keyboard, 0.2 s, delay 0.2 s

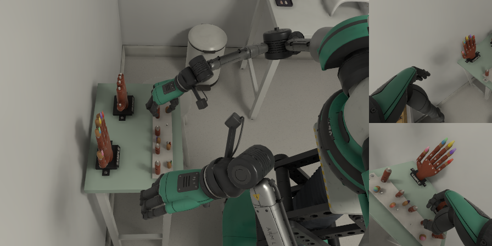R -8 908 685, -5 99 14, -97 -1 -24, 29, tips 15 25 124, 24 69 125, 6 69 125, -10 40 66, -21 39 60. L 31 648 265, 0 100 0, 100 0 -5, 96, tips 15 12 123, 21 -106 124, 4 -106 125, -13 -107 122, -28 -104 102. Base. Camera 1023, 6 82 57, 100 -7 0

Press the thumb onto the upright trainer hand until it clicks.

R> a1 f9 s3
